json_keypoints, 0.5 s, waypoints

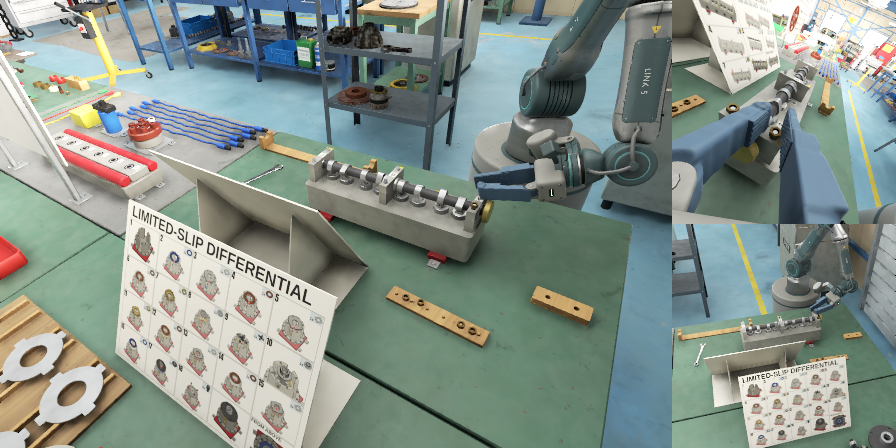R 438 -38 158, 25 -92 -31, -96 -29 6, 17. Base. Camera 1151 114 633, -61 -46 -64, -56 83 -7
{"arm": {"points": [407.7, 72.2, 195.0, 456.0, -32.3, 156.4, 420.5, -43.0, 158.8]}, "base": [0.0, 0.0, 0.000]}

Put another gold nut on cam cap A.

{"arm": {"points": [425.8, 76.2, 217.0, 475.1, -27.7, 178.0, 439.7, -38.7, 180.4]}, "base": [0.0, 0.1, 0.000]}
